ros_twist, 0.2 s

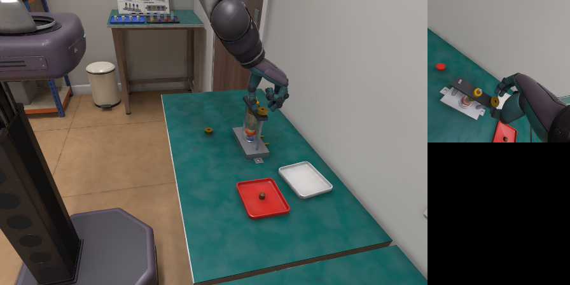R 588 -116 162, -1 -1 -100, 100 0 -1, 32, tips 15 23 124, 24 70 125, 7 71 125, -10 40 65, -21 39 59. Base. Camera 306 -677 485, 21 78 -59, 97 -23 5

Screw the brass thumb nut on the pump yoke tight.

twist: {linear: {x: 0.000, y: 0.000, z: 0.000}, angular: {x: -0.01, y: 0.00, z: 2.07}}
gripper: {position: 0.032}
thumb: {thumb_x: 0.000, thumb_y: 0.000, thumb_z: 0.000}
index: {index_x: 0.000, index_y: 0.000, index_z: 0.000}
middle: {middle_x: 0.000, middle_y: 0.000, middle_z: 0.000}
ring: {ring_x: 0.000, ring_y: 0.000, ring_z: 0.005}
little: {little_x: 0.000, little_y: 0.000, little_z: 0.000}
cmd_vel: {linear: {x: 0.000, y: 0.000}, angular: {z: 0.00}}
